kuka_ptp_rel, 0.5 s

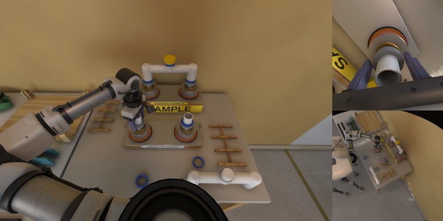R joints -86 94 89 122 -94 -89 -112, 613 176 912, 0 1 -100, -97 24 0, 66. Torso joints 631. Base. Camera 248 9 1419, 66 8 -75, 11 -99 0

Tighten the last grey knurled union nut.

PTP_REL {A1 0.04, A2 -0.90, A3 -0.68, A4 -0.13, A5 0.29, A6 -1.04, A7 26.35}
GRIP(51.4)
SET_torso({t1 -0.9})
